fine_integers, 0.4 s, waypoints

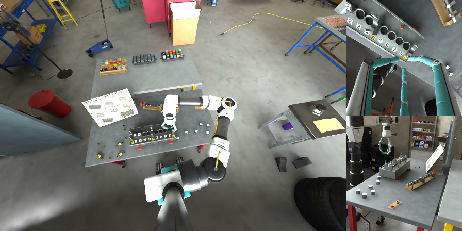R 390 -75 244, 0 1 -100, 2 -100 -1, 35, tips 0 -24 199, 20 12 199, -21 12 199. Base. Camera 44 -20 1143, 45 -10 -89, -23 -97 0
39025,-7464,24440,-31344,-320,-32,3498,0,-2365,19904,2048,1175,19925,-2113,1221,19949,0,0,0

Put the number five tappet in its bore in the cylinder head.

36192,-24870,18639,-30888,5863,21,3506,0,-2326,19899,2062,1173,19920,-2056,1190,19943,-1,6,0
